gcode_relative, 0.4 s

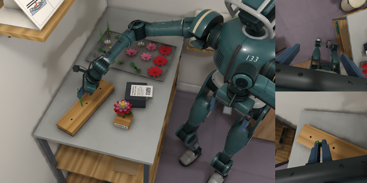R 610 -475 164, 44 -35 -83, -61 -79 1, 7. L 390 147 400, 0 0 -100, 0 -100 0, 110. Base. Camera 997 346 1197, -44 -47 -76, -73 68 0

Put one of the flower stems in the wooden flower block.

T1 G91 G1 X34.6 Y33.2 Z-6.7 A0.0 B0.0 C0.4 S0.0
